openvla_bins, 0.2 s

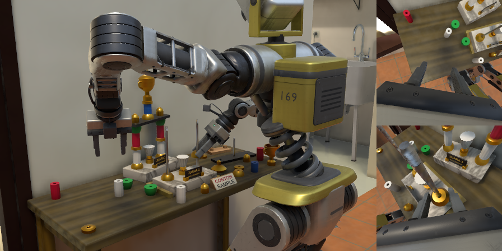R 34 92 1443, -69 73 5, -19 -24 95, 42. L -210 66 1111, -8 78 62, 97 -7 22, 56. Base. Camera 532, -1 -97 -24

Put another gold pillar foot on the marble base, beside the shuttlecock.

129 147 133 128 128 128 76 128 128 128 128 128 128 131 128 128 128
